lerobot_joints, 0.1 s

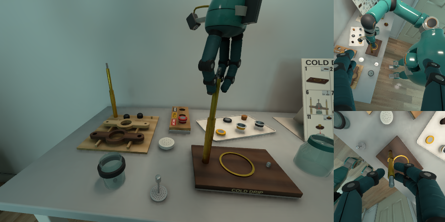R joints 85 56 -55 106 90 -101 122, 452 -152 989, 0 1 -100, 59 -81 0, 16, tips 0 -17 145, 12 16 146, -12 16 146. L joints 112 55 -29 77 -49 107 -101, 380 85 1381, -16 -67 -72, -98 5 17, 126, tips 0 75 145, 12 -74 147, -12 -74 147. Torso joints 468. Base. Head -9 24. Camera 199 -14 1052, 90 -14 -41, -15 -99 0
{"right_j1.pos": 84.8, "right_j2.pos": 55.7, "right_j3.pos": -55.2, "right_j4.pos": 106.1, "right_j5.pos": 90.2, "right_j6.pos": -100.6, "right_j7.pos": 121.9, "right_grip.pos": 13, "right_thumb_x.pos": 0.0, "right_thumb_y.pos": -17.4, "right_thumb_z.pos": 145.3, "right_index_x.pos": 11.5, "right_index_y.pos": 16.3, "right_index_z.pos": 146.4, "right_middle_x.pos": -11.5, "right_middle_y.pos": 16.1, "right_middle_z.pos": 146.2, "left_j1.pos": 112.0, "left_j2.pos": 54.8, "left_j3.pos": -28.6, "left_j4.pos": 76.9, "left_j5.pos": -48.8, "left_j6.pos": 106.8, "left_j7.pos": -100.5, "left_grip.pos": 100, "left_thumb_x.pos": 0.0, "left_thumb_y.pos": 75.1, "left_thumb_z.pos": 145.4, "left_index_x.pos": 11.5, "left_index_y.pos": -74.1, "left_index_z.pos": 146.5, "left_middle_x.pos": -11.5, "left_middle_y.pos": -74.1, "left_middle_z.pos": 146.5, "t1.pos": 467.8, "forward.pos": 0.0, "left.pos": 0.0, "turn_left.pos": 0.0, "pan.pos": -8.6, "tilt.pos": 24.0}

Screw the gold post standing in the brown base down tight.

{"right_j1.pos": 84.3, "right_j2.pos": 55.9, "right_j3.pos": -54.7, "right_j4.pos": 106.7, "right_j5.pos": 89.9, "right_j6.pos": -100.7, "right_j7.pos": 95.1, "right_grip.pos": 13, "right_thumb_x.pos": 0.0, "right_thumb_y.pos": -17.9, "right_thumb_z.pos": 145.3, "right_index_x.pos": 11.5, "right_index_y.pos": 17.2, "right_index_z.pos": 146.3, "right_middle_x.pos": -11.5, "right_middle_y.pos": 16.4, "right_middle_z.pos": 146.3, "left_j1.pos": 112.0, "left_j2.pos": 54.8, "left_j3.pos": -28.6, "left_j4.pos": 76.9, "left_j5.pos": -48.8, "left_j6.pos": 106.8, "left_j7.pos": -100.5, "left_grip.pos": 100, "left_thumb_x.pos": 0.0, "left_thumb_y.pos": 75.2, "left_thumb_z.pos": 145.4, "left_index_x.pos": 11.5, "left_index_y.pos": -74.1, "left_index_z.pos": 146.5, "left_middle_x.pos": -11.5, "left_middle_y.pos": -74.1, "left_middle_z.pos": 146.5, "t1.pos": 467.8, "forward.pos": -0.2, "left.pos": 0.1, "turn_left.pos": 0.0, "pan.pos": -8.6, "tilt.pos": 24.0}
